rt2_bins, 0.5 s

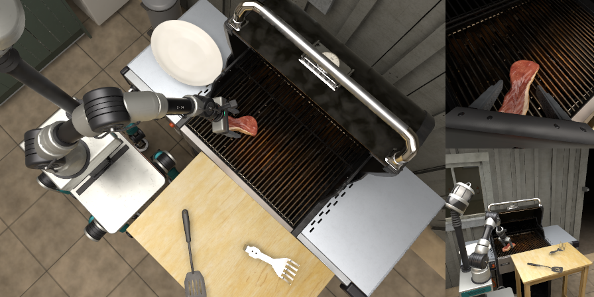R 351 545 -2, 32 35 -88, 73 -68 0, 92. Camera 554 247 1248, -13 15 -98, 72 70 1

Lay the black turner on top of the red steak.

0 123 98 181 128 128 123 72
